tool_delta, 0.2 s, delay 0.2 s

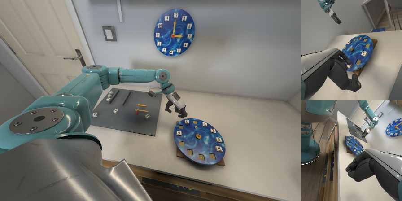R 475 359 2, 0 100 0, -68 0 73, 0, tips 11 43 121, 22 48 125, 3 51 126. L 130 417 361, 1 100 1, -82 1 57, 24, tips 17 -20 106, 16 -73 108, 7 -44 74. Base. Head 47 41. Camera 502, 0 66 76, 100 0 0

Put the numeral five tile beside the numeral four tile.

R500500500t499500500i500499500m500499500 L533614513500502529501t500500500i500500500m500500500 B500500500
